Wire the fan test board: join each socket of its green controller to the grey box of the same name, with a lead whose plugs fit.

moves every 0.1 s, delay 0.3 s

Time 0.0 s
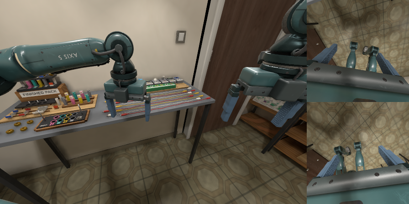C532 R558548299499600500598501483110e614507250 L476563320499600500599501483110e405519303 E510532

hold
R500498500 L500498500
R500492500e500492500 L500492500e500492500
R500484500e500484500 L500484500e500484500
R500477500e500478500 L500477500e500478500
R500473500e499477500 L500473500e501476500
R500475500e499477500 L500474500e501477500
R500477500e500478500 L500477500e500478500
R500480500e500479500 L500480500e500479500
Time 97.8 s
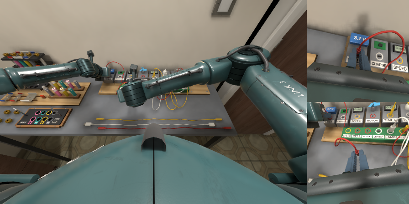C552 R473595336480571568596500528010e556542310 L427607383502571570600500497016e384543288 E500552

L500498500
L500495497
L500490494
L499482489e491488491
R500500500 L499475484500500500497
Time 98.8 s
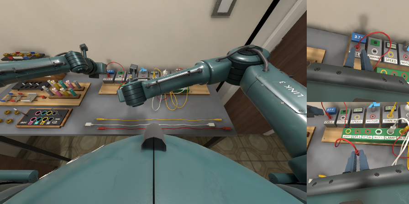C552 R472594338480571568596500528010e556542310 L426593373502572569600501496017e377537280 E500552

R489481545 L481495445483517518500
R489491544e486495500 L480497445482517518500e487491473
R490501539 L480498445482518518500e491493477
R494514526 L480498445482518518500
R497525512 L480497445482517518500
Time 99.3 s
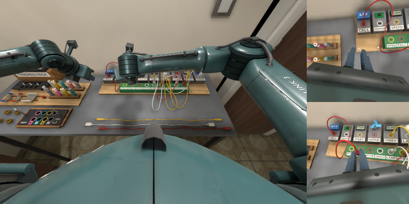C552 R467584358480571567596500528010e552537310 L418587347496587549592523468017e369531266 E500552

R500532503 L482497450484516517500
R500532500 L484498458486514515500
R500525499 L490499473491509510500
R500517499 L495499487495504505500
R500508499 L498500496
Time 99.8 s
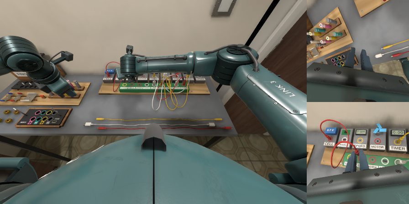C552 R466595365480571568596501528010e549544310 L409585321480594527569533436017e365531255 E500552

R500503500
hold
hold
R501503499
R502506498e501500500
R502508498
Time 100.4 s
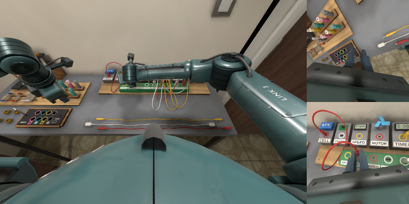C552 R466600365480571568596501528010e548547309 L407585318477594524565534432017e364531254 E500552

R501507499499500500500
R501509499
R500509499
R500511499
R500514498
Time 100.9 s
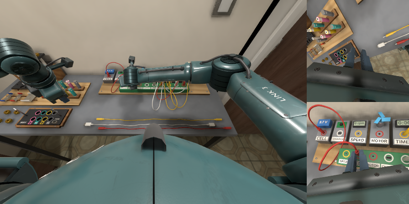C552 R466603364480571567596501528010e548548309 L407585318477594524565533432017e364531254 E500552

R500516498
R500516498
R501515498
hold
hold
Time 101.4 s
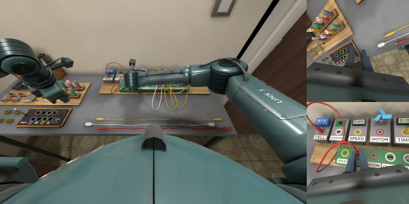C552 R466606365480569569596501528010e548550309 L407585318477594524565534432017e364531255 E500552

R500511499
R501508499
R501504499
R501500500498500499510
hold
R500499500
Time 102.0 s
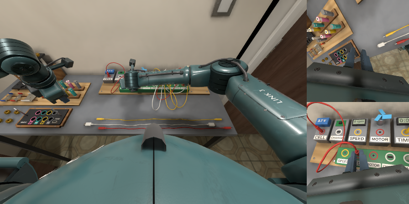C552 R466605364479570569596501528010e549550309 L407585318477594524565534432017e364531255 E500552

hold
R500499499
R501496497e502494501
R502490495e503490502
R503482490
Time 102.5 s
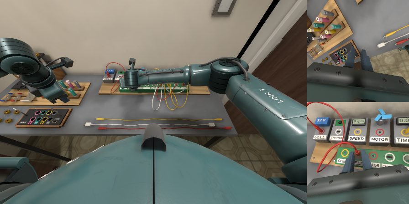C552 R467605364480571568596501528020e549550309 L407585318477594524565533432017e364531254 E500552

R505474484499500500497
R507470477498498498500
R511470473496496495500
R525478471492492489500e522475501
R541488472488489484500e531474499 Le500500500
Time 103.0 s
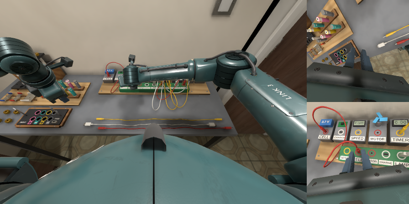C552 R468596359480572567596501528017e553543310 L407585318477594524565533432017e364531254 E500552

R553497474486486480500e536477496
R558501475484485479500e536483494 L501500500
R559503476484485479500e534485492 L504501499498501501500
R560502477484485479500 L510502498496504504500e505492515
R560503476484484478500 L520504496492508508500
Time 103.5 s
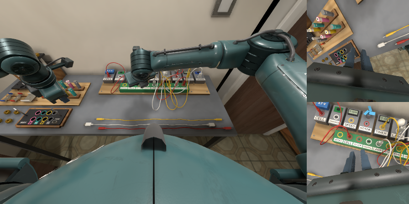C552 R486589344488586550587485546017e568531309 L407585318477594524565533432017e364531254 E500552

R560501477483484478500 L529505495490511511500
R560503477483485478500 L534507494487513513500
R560502477484485478500 L535507494486513514500
R559502476484485478500 L535507494486513514500
R558502477484485479500e518493490 L534509494487514514500e547491550
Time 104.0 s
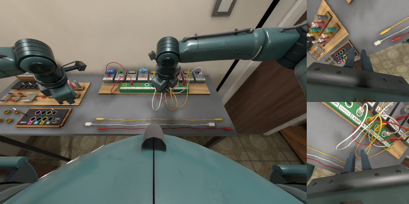C552 R516589332512596524562474574017e584526303 L417587316468593516552532421017e372525272 E500552

R556508478484484479500e515496491 L530515495487514514500e549494545
R554514479484484478500e511502494 L524522496486514514500e549495539
R550524480484485478500e505510499 L518529498486513513500e548504533
R545532482484485479500e501515502 L514532499487513513500
R540534484486486481500e497516504 L512531499488512512500
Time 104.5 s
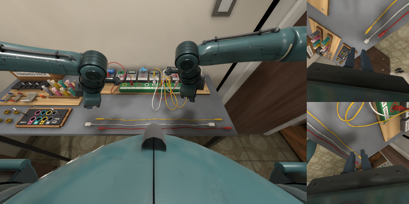C552 R546591320543590505530480593017e593524298 L433592313447584505523520405017e396522297 E500552

R533529487488488484500 L510527500489511510500
R519517492493493490500 L507517500493507506500
R506506497 L503508500497503503500
hold
hold
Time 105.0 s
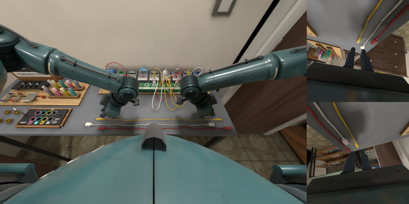C552 R566606311570572499503499600017e592531300 L440608312430572501500501400017e415530307 E500552

hold
R508505500 L493505500
R516511500 L485510500
R521516500 L479515500
R521517500 L478517501
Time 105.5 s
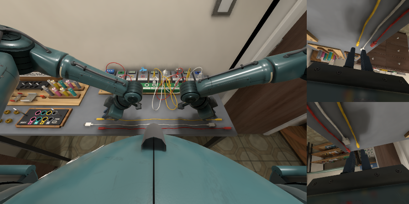C552 R567607311571570499502500600017e593531299 L440609312429571501499500400017e415531307 E500552

R516517500 L484517500
R509514500500500501500 L491514500
R504509500 L497509500
R501506500 L498505500
R500503500
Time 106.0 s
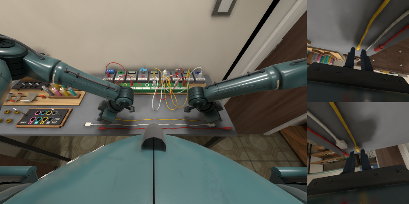C552 R576615311571571499502500600017e598535296 L431616313429571501499500400017e409534305 E500552

hold
R500501500500500500483 L499502500501500500483
hold
hold
L499502503
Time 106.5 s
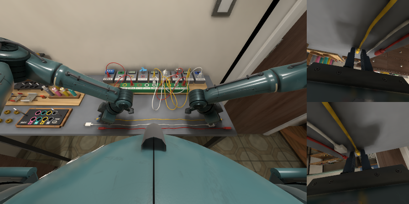C552 R577617311571571498502500600016e598536296 L431618313429571501499500400016e409535305 E500552

hold
hold
hold
R498497502 L501498502501500499500
R494491504501501502500 L501493503501499498500
R482480511504504506500 L501486504505495495500
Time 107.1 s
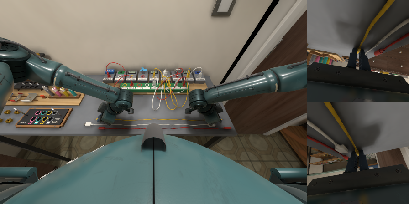C552 R577617311571571498502500600008e598536297 L431618313429571501499500400009e409535306 E500552

R471472519507507510500 L500482505509491491500
R460467527510510513500 L498482508513487487500
R455467531511512516500e489482505 L496483509514485485500
R451469533512512518500 L495483509515484484500
R450473533513512518500 L494483509516485484500e466490473
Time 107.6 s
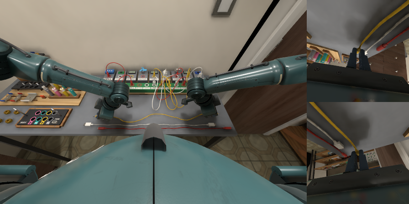C552 R566606318561579499512492599008e597531297 L431611315438579502511512401008e401530301 E500552

R450476533513512517500 L494483509516485484500e468490471
R450477534513512517500 L494483508515484484500
R450477533513512517500 L494484508515484484500
R450478533513512518500 L493485508516484484500
R449484532513512518500e478498509 L492489510516485484500
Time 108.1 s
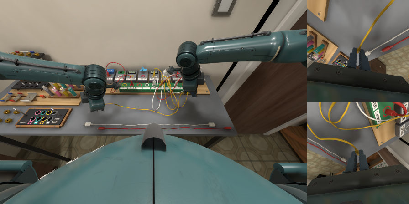C552 R540591335535593508538478590008e588525301 L428602319462592512544529415008e384525287 E500552

R449489533513512518500e477500509 L492492511516485483500
R449493533513512517500e476505509 L491495512515484484500
R448496533513512518500e474508509 L491496513515484484500
R448497533513512518500e473508508 L491497513516485484500
R448497532513512518500e472508507 L491498512516485484500
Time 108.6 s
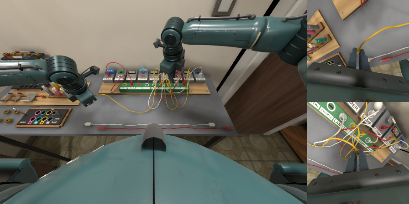C552 R514583352509596525564475573008e577525306 L424596325483594530574532441008e371528270 E500552

R449498532513512517500 L491498512516484484500
R449499532513512517500 L491498512516484483500
R449499531513512518500 L490499511516484483500
R449499530514511518500 L490499511516485484500
R452501529513511516500e463513499 L492499510514486486500
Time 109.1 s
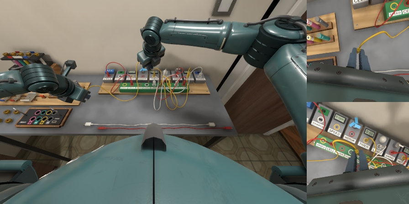C552 R487582369488588547584484551008e560530310 L419595331498585553594519473008e364534254 E500552

R458505525511510514500e462513498 L494500508512488488500
R471515517508506509500e473516496 L496500504507493493500
R486525508505503505500e485518498
R496530503
R499532500 L501501500500500500500
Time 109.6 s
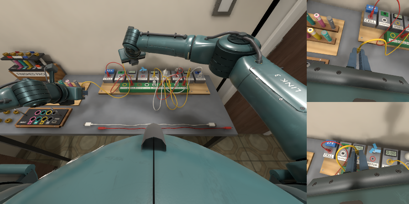C552 R465583383477572565594499533008e542537309 L415595335502571571600500497008e362537246 E500552

R500528500 L500501500
R501521500
R500511499
hold
R500500500
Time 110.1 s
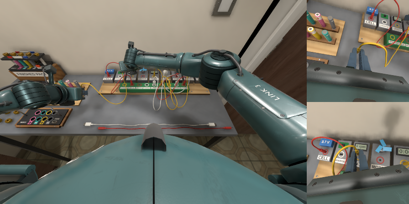C552 R464598384477571567595500532008e540546308 L415595335502571571600500497008e362537246 E500552

hold
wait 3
R499503499
R499505499499500500500
R498507499
R499507500
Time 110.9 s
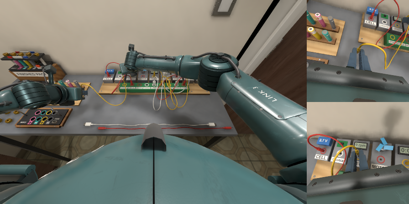C552 R464599384477571567595500532008e539546308 L415595335502571571600500497008e362537246 E500552

R499508499
R500509499
R500511499
R501514499
R501515499
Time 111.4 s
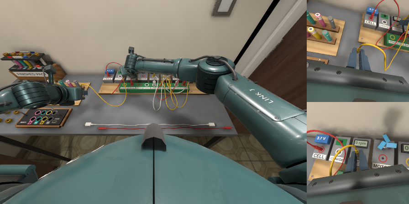C552 R463603383477571567595500532008e538549308 L415595336502570571600500497008e362537246 E500552

R501518499
R501517499
hold
hold
R501511499e499500499
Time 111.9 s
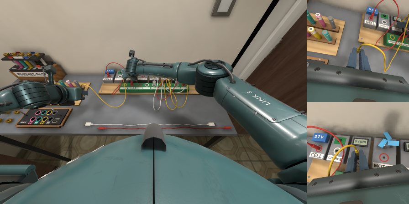C552 R463605384476569568595501532008e538551308 L415595336502570571600500497008e362537246 E500552

R501507499e498498500
R501504500e498497500
R500500500497500500510
R500499500498500500500
hold
hold
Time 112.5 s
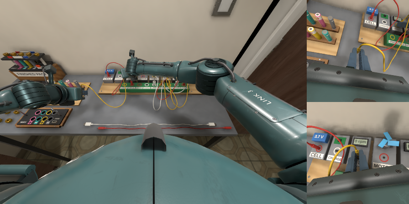C552 R463605383476570567595501533009e538549308 L415595336502570571600500497008e362537246 E500552

hold
R501496498
R503490494
R505481490
R505474485500500500505 L501500500
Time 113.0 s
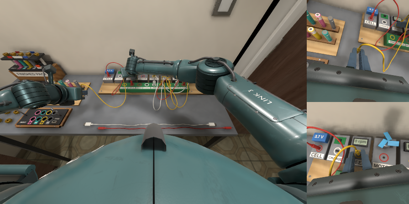C552 R463604383476571566595501533018e539549308 L415595336502570571600500497008e362537246 E500552

R507470477 L504497503
R511470470e527477504 L509494506
R526477467498499497500 L519486514
R541487466496498494500 L530479521
R551495467493497491500 L538475527
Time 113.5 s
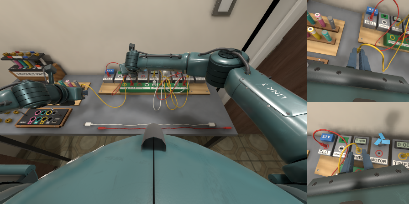C552 R466593375476571566595501533023e549540310 L416594336502571571600500497008e363537248 E500552

R556498467491496489500e548482493 L540476528e522483552
R558499467491495487500e546480490 L541482529
R558499467491495487500e542483488 L543489530
R557499468490495487500e542486485 L544494531
R558499468490495487500e542487482 L542498530
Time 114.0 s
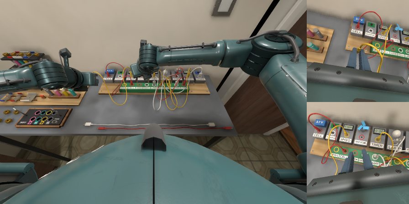C552 R489587357483580558592492538023e573531307 L433584348502571571600500497008e372530272 E500552

R558500467490495487500e539488480 L533507523
R557498467491495487500e537489478 L522515515
R557499467491495487500e535492476 L510525507
R557499467490495487500e536493473 L503530503
R558498467490495487500e533494471 L500531500
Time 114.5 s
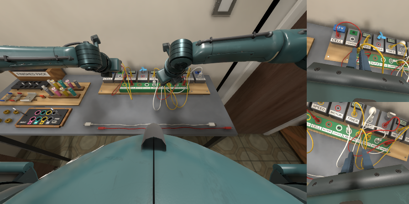C552 R518586340497590544585479548023e594525298 L453584362502571571600500497008e388528291 E500552

R558498467491495487500e533496468 L500529499
R557499468491496487500e532500467 L500521499
R553499470491496488500e527502468 L500511500
R540499477493497491500e520501474
R525499486495498494500
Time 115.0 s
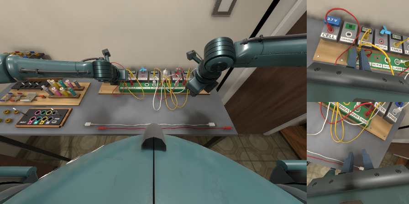C552 R547585323514594530574470560023e612522282 L455598363502571571600500497008e390535294 E500552

R512500494
hold
R500501500500500499500
R500500500
hold
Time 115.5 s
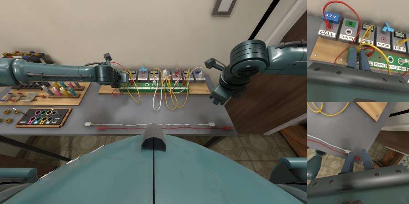C552 R562584314523594523568467565023e618523274 L455600363502571571600500497008e390536294 E500552

L500501500
L500503501500500499500
L500506502499500499500
L500508502
L501508501
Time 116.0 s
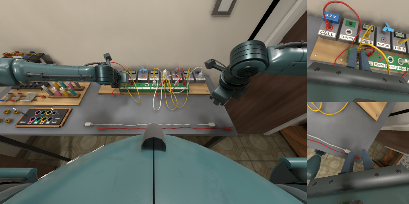C552 R562584314524594523568467565023e618523274 L455600363502571571600500497008e390536294 E500552

L501509500
L500509500
L500511499
L500514499
L500516499
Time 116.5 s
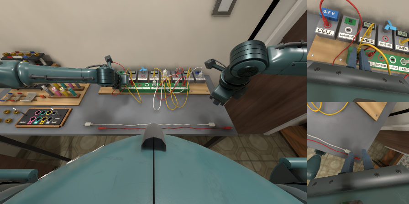C552 R562584315524594523568467565023e618523274 L455603364503571570600499497008e391538294 E500552

L500518499
L500519499
hold
hold
hold
